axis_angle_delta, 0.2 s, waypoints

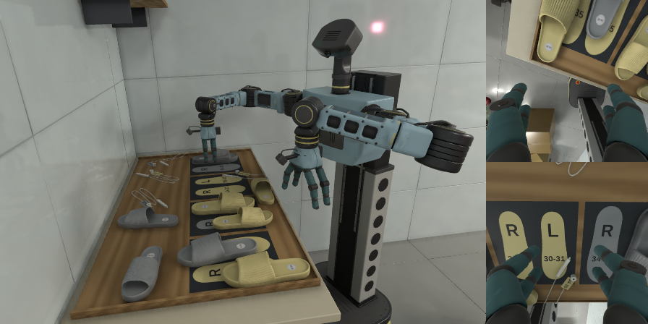R 413 -385 117, 0 -1 -100, -33 -94 1, 78, tips 19 -47 131, 19 47 131, -19 48 131, -19 -47 131. L 396 243 201, 0 0 -100, 0 -100 0, 112, tips 19 66 131, 19 -66 131, -19 -66 131, -19 66 131. Base. Camera 904 852 599, -44 -82 -37, -88 48 -3

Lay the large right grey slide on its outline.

right position: 2.2 8.5 -0.1; rotation: 0.67 0.22 0.71 0.7; gripper: 7.8; thumb: 0.0 -0.1 0.0; index: 0.0 0.0 0.0; middle: 0.0 0.0 0.0; ring: 0.0 0.0 0.0
left position: 0.0 0.0 0.0; rotation: -0.91 -0.41 0.06 0.1
